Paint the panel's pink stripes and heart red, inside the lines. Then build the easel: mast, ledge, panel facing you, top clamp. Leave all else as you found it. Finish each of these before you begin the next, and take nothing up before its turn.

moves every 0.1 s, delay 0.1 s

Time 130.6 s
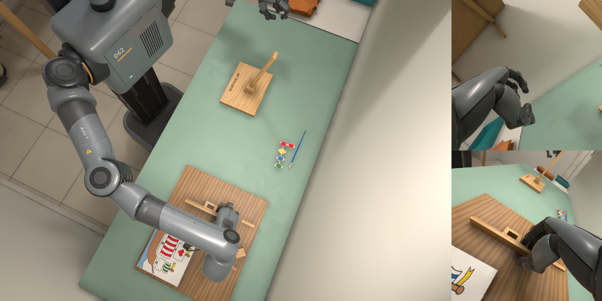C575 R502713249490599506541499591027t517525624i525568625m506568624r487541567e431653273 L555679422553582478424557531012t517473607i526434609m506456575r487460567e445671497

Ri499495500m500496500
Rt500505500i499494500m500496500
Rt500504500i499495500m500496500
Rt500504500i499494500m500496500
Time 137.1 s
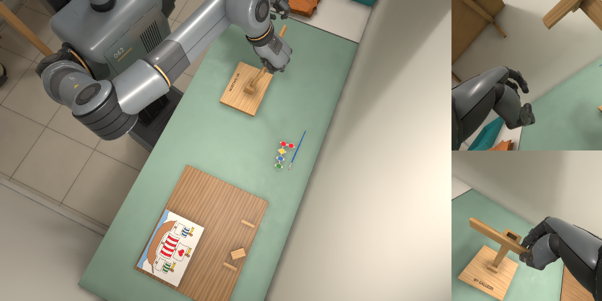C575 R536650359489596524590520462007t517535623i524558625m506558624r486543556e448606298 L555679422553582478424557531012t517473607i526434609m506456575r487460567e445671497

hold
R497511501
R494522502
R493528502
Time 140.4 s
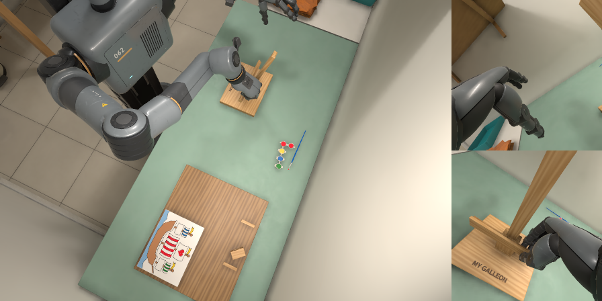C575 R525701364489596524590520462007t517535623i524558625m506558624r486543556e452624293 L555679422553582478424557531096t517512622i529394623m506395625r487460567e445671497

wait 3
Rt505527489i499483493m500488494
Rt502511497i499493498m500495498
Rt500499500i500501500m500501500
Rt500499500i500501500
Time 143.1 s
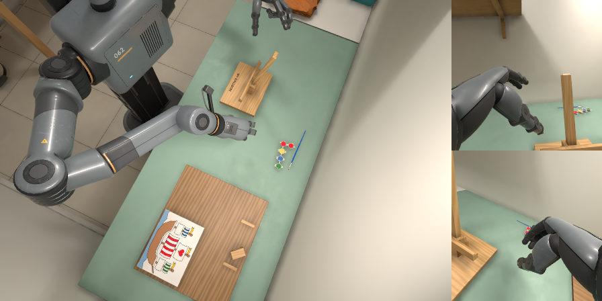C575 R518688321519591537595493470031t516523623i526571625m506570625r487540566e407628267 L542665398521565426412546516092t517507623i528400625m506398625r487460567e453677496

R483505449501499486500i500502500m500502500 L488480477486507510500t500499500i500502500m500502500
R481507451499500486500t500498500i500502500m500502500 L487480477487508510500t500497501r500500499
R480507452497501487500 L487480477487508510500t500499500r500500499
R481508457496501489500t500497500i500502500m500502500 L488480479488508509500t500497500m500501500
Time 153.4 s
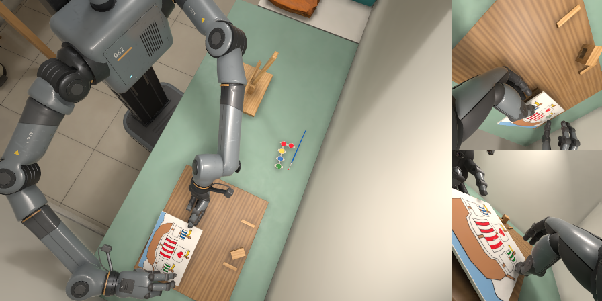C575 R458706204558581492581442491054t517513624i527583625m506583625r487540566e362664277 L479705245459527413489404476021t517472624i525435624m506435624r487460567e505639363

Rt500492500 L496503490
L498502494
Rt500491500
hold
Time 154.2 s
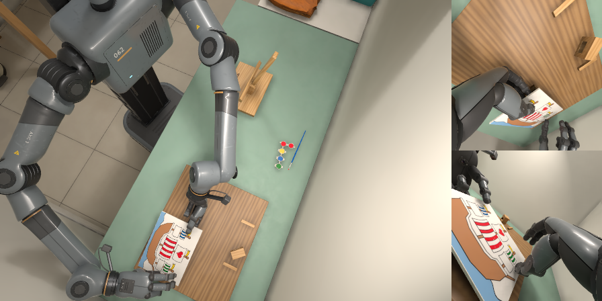C575 R458706204558581492581441491054t517512624i527583625m506583625r487540566e362664277 L477707241459526412489404476014t517468624i525437624m506438625r487460567e501643360

Lt500495500i500504500m500505500
Lt500495500i500504500m500505500
Lt500495500i500504500m500505500
R500505501t501490500 Lt500495500i500505500m500501500
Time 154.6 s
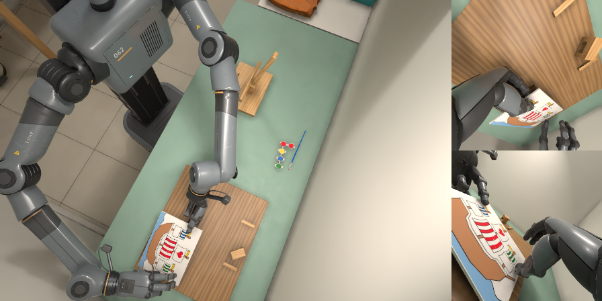C575 R458706204558581492581441491055t517511623i527583625m506583625r487540566e362664277 L477707241459526412489404476004t517462624i525442624m506443625r487460567e501643360

Lt500500499
Lt500498499i500502500m500502499
Lt502485494i500506497m500508496r500500498
Lt504472488i499512494m500514493r500500497
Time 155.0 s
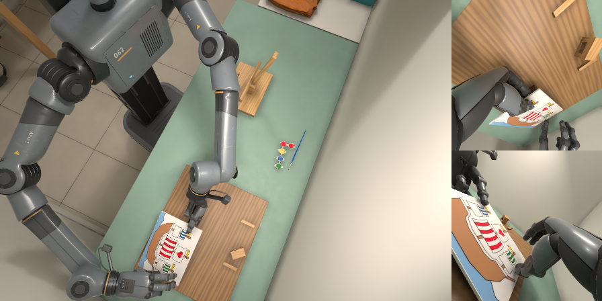C575 R458706204558581492581441491056t517511623i527583625m506583625r487540566e362664277 L477707241459526412489404476002t516462624i524444625m506444625r487460567e501643360

Rt501490500 Lt506464481i499517492m500518490
Lt505466482r500500497
Lr500500497
Lr500500497
Lr500500497
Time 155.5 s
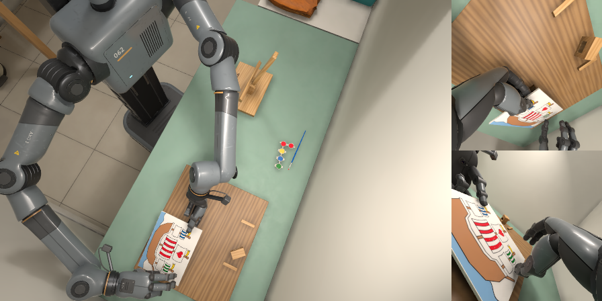C575 R458706204558581492580441491056t517511623i527583625m506583625r487540566e362664277 L477707241459526413489404476000t516459623i524445624m506445624r487460563e500643360

R499505501
R498498500 Lr500500497
R498489498
R498478496
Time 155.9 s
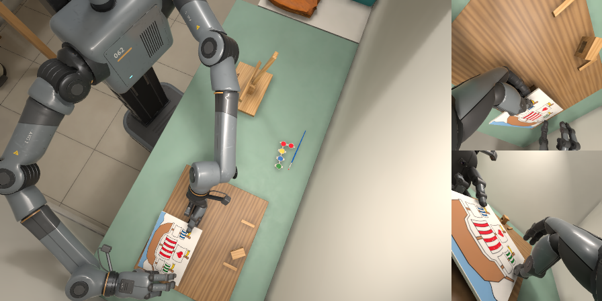C575 R457705204558581492581442491062t517505624i527583625m506583625r487540566e361664277 L477707241459527413489404476000t516459623i524445624m506445624r487460559e501643360

R498470495t500504500 L500497500t506467483r500499499
R497468495t499508500 L500489501
R497471495t499508500 L500481501
R498477496t499505500 L500477500r500499499
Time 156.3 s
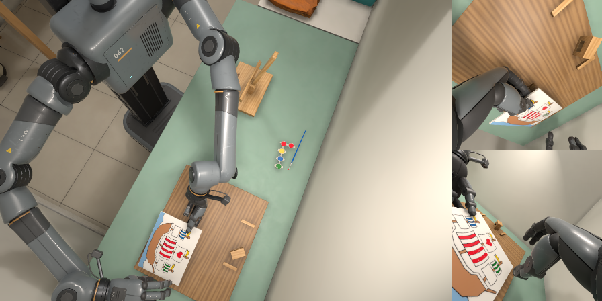C575 R456693201558581492581442491060t517507623i527583625m506583625r487540566e361657276 L477704241460527413489404476000t516459623i524445624m506445624r487459558e501642360

R499485497 L499477500
R500492499 L500479500
R500498500 L501482500
L500490500
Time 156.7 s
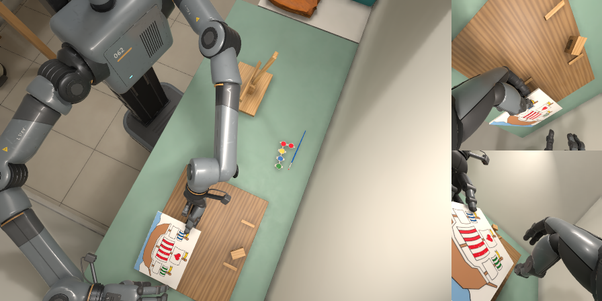C575 R456687200558581492581442491057t517510623i527583625m506583625r487540566e361654275 L477694240460527412489404476000t516459623i524445624m506445625r487458557e501636361

hold
hold
hold
L501488505499500501500
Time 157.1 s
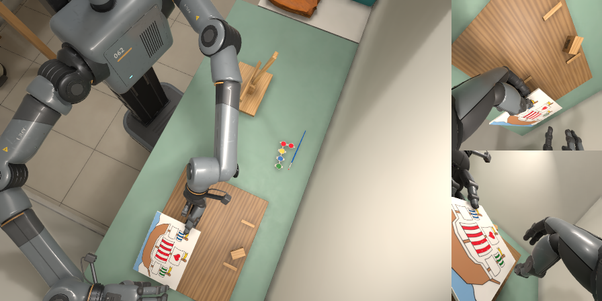C575 R456687200558581492581442491056t517510623i527583625m506583625r487540566e361654275 L477693240460527413489404476000t516459623i524445624m506445625r487458557e502634361

L503477513498499501500
L509472527496497501500e523462524
L512474540493496502500
L514475547492496503500
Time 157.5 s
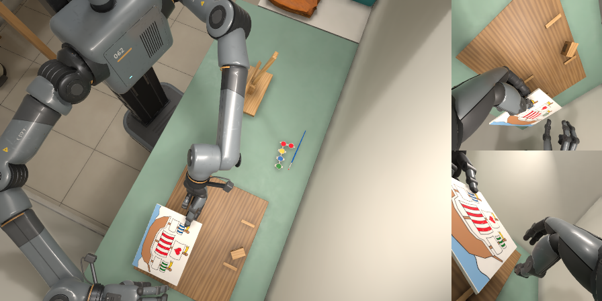C575 R456687200558581492581441491056t516510623i527583625m506583625r487540566e361654275 L479684248462522410490403480000t516459623i524445624m506445625r487458557e507625367

L513477549492497503500
L511480547491498503500
L509484542492499503500
L507488534493500503500
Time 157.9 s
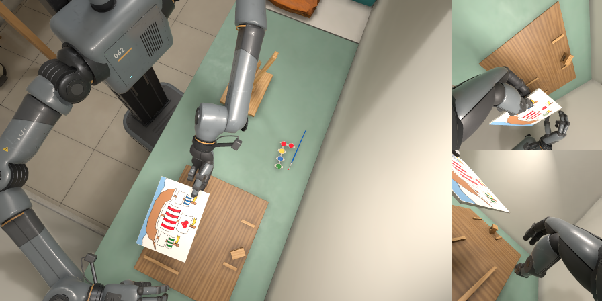C575 R456687200558581492581441491056t516510623i527583625m506583625r487540566e361654275 L484674269466509406495400492000t516459623i524445624m506445625r487458557e519611387

L505491529494500503500t507467483i499518492r500499500
L505491534492501504500
L506490543490502504500
L507491551488503505500
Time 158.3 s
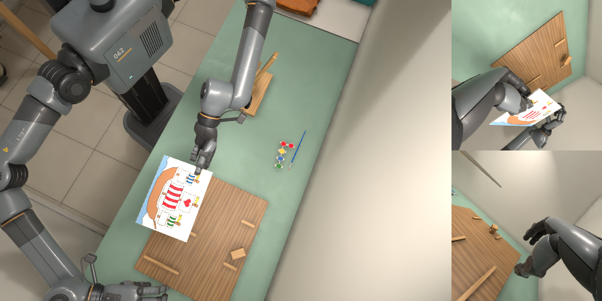C575 R456687200558581492581441491056t516510623i527583625m506583625r487540566e361654275 L486669284465497406500400503000t516459623i524445624m506445624r486457557e527610403

L506493552487503506500
L505497547487503505500
L504498539489504504500
L503499536490504503500
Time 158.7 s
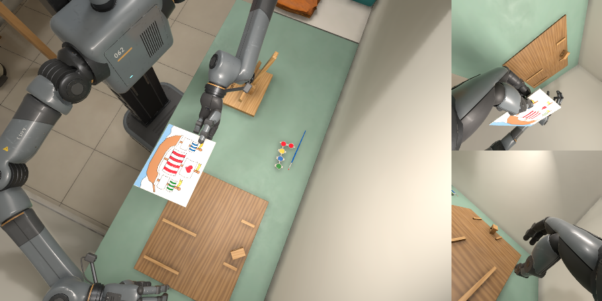C575 R456687201558581492581441491056t516510623i527583625m506583625r487540566e361654275 L488666305462478410508402520000t516459623i524445624m506445624r486457557e536626429

L503500534490503502500
L503501533490502502500
L504502532491502501500
L505502531491502501500
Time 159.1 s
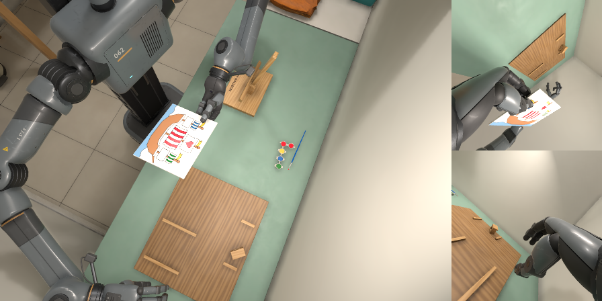C575 R456687200558581492581441491056t516510623i527583625m506583625r487540566e361654275 L489665320460465415512406533000t516459623i524445624m506445624r486457557e533649451

L507502532491501499500
L509502534491500497500e466527543
L510502535491500496500e463520541
L512502537491499495500e458518541
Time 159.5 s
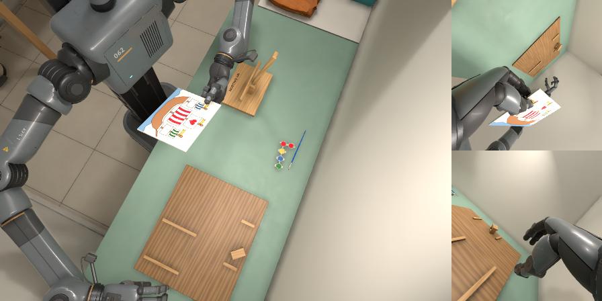C575 R456687200558581492581441491056t516510623i527583625m506583625r487540566e361654275 L492665334457457421509411544000t516459623i524445624m506445624r486457557e521663469

L515502538491498493500e454517538
L518501540491497491500
L522500540492496488500
L525499539493495485500
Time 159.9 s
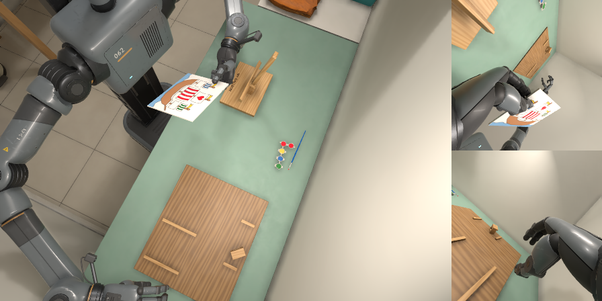C575 R456687200558581492581441491056t516510623i527583625m506583625r487540566e361654275 L499666352453453425496416555000t516459623i524445624m506445624r486457557e501669486

L526498534494494484500
L527498531496494483500
L526497529496494483500e471506508
L526497527496494483500
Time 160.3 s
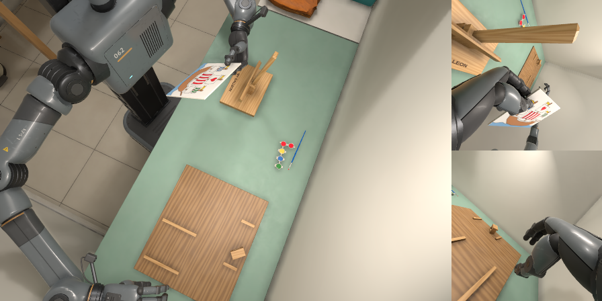C575 R456687200558581492581441491056t516510623i527583625m506583625r487540566e361654275 L509665366448462423470424558000t516459623i524445624m506445624r486457557e483671494

L525496525497494483500
L524496523498494483500
L524496521498494483500
L524496520499494483500
